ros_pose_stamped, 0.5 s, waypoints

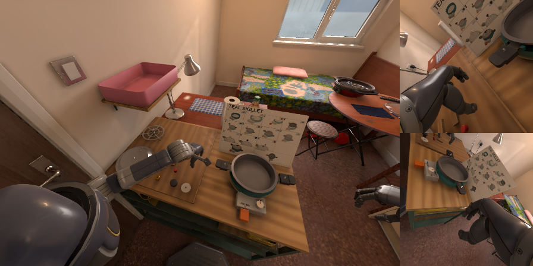R 415 -477 180, 0 0 -100, 65 76 0, 34, tips 15 22 124, 24 71 125, 6 71 125, -10 40 66, -21 39 60. L 490 160 98, 4 4 -100, -99 14 -4, 66, tips 15 -6 124, 24 -87 125, 6 -88 125, -10 -40 65, -21 -39 59. Base. Camera 112 23 675, 69 21 -69, 30 -96 0
right_pose: {position: {x: 0.4148, y: -0.4767, z: 0.1796}, orientation: {x: 0.344, y: 0.939, z: 0.000, w: 0.002}}
right_gripper: {position: 0.0338}
right_thumb: {thumb_x: 0.0149, thumb_y: 0.0222, thumb_z: 0.1242}
right_index: {index_x: 0.0236, index_y: 0.0711, index_z: 0.1254}
right_middle: {middle_x: 0.0061, middle_y: 0.0708, middle_z: 0.1249}
right_ring: {ring_x: -0.0098, ring_y: 0.0399, ring_z: 0.0660}
right_little: {little_x: -0.0214, little_y: 0.0386, little_z: 0.0597}
left_pose: {position: {x: 0.4895, y: 0.1597, z: 0.0978}, orientation: {x: -0.656, y: 0.754, z: 0.001, w: 0.029}}
left_gripper: {position: 0.0663}
left_thumb: {thumb_x: 0.0151, thumb_y: -0.0060, thumb_z: 0.1244}
left_index: {index_x: 0.0239, index_y: -0.0870, index_z: 0.1253}
left_middle: {middle_x: 0.0063, middle_y: -0.0875, middle_z: 0.1254}
left_ring: {ring_x: -0.0100, ring_y: -0.0403, ring_z: 0.0651}
left_little: {little_x: -0.0212, little_y: -0.0389, little_z: 0.0592}
base: {forward: 0.0000, left: 0.0000, turn_left: 0.000}

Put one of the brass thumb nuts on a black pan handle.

right_pose: {position: {x: 0.4148, y: -0.4760, z: 0.1795}, orientation: {x: 0.344, y: 0.939, z: -0.001, w: 0.001}}
right_thumb: {thumb_x: 0.0149, thumb_y: 0.0216, thumb_z: 0.1240}
right_index: {index_x: 0.0236, index_y: 0.0711, index_z: 0.1253}
right_middle: {middle_x: 0.0061, middle_y: 0.0706, middle_z: 0.1248}
right_ring: {ring_x: -0.0099, ring_y: 0.0398, ring_z: 0.0659}
right_little: {little_x: -0.0212, little_y: 0.0387, little_z: 0.0598}
left_pose: {position: {x: 0.4521, y: 0.3427, z: 0.0676}, orientation: {x: -0.583, y: 0.812, z: 0.001, w: -0.003}}
left_gripper: {position: 0.0669}
left_thumb: {thumb_x: 0.0152, thumb_y: -0.0056, thumb_z: 0.1245}
left_index: {index_x: 0.0239, index_y: -0.0872, index_z: 0.1253}
left_middle: {middle_x: 0.0064, middle_y: -0.0881, middle_z: 0.1253}
left_ring: {ring_x: -0.0101, ring_y: -0.0404, ring_z: 0.0651}
left_little: {little_x: -0.0208, little_y: -0.0388, little_z: 0.0593}
base: {forward: 0.0000, left: -0.0001, turn_left: 0.000}
